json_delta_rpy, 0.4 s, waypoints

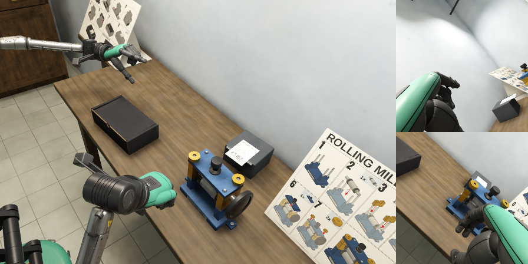R 493 -232 974, -2 8 -100, 93 36 1, 28, tips 15 25 124, 24 68 125, 6 69 125, -10 40 66, -21 39 60. L 653 254 1008, 48 -72 -50, -28 41 -87, 72, tips 15 12 123, 15 -106 124, 6 -43 74, -10 -40 66, -21 -39 59. Base. Camera 372 -583 1559, 40 60 -69, 87 -49 7

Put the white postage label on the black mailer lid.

{"right": {"position": {"x": 0.3, "y": -1.6, "z": -0.8}, "rotation": {"roll": 0.1, "pitch": 0.0, "yaw": 0.0}, "thumb": {"thumb_x": 0.2, "thumb_y": 0.5, "thumb_z": 0.1}, "index": {"index_x": 0.0, "index_y": 0.2, "index_z": 0.0}, "middle": {"middle_x": 0.0, "middle_y": 0.2, "middle_z": 0.1}, "ring": {"ring_x": 0.0, "ring_y": 0.0, "ring_z": 0.2}, "little": {"little_x": 0.3, "little_y": 0.0, "little_z": 0.0}}, "left": {"position": {"x": 0.2, "y": -1.6, "z": 0.0}, "rotation": {"roll": 0.1, "pitch": 0.0, "yaw": 0.0}, "thumb": {"thumb_x": 0.0, "thumb_y": 0.1, "thumb_z": 0.0}, "index": {"index_x": 0.4, "index_y": 0.7, "index_z": 0.1}, "middle": {"middle_x": 0.2, "middle_y": 0.0, "middle_z": 0.1}, "ring": {"ring_x": 0.0, "ring_y": 0.0, "ring_z": -0.2}, "little": {"little_x": -0.5, "little_y": 0.2, "little_z": -0.7}}, "base": {"forward": 47.6, "left": -95.8, "turn_left": -6.9}}
